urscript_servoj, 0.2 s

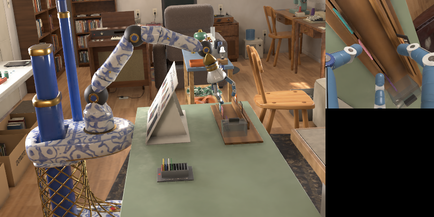R joints 11 31 8 80 -5 49 63, 663 -55 114, 34 -3 -94, 39 -91 17, 66, tips 0 -41 147, 36 20 147, -36 21 147. Torso joints 402. Base. Camera 212 -1922 721, 8 94 -32, 99 -10 -6
servoj([0.1848, 0.5441, 0.1353, 1.3971, -0.0902, 0.8561, 1.1076])
rq_move(136)
set_thumb([0.000, -0.041, 0.147])
set_index([0.036, 0.020, 0.147])
set_middle([-0.036, 0.021, 0.147])
set_torso([0.402])
set_base([0.000, 0.000, 0.0000])

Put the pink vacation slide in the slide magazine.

servoj([0.1688, 0.5516, 0.1340, 1.3912, -0.0934, 0.8510, 1.1222])
set_middle([-0.035, 0.021, 0.147])
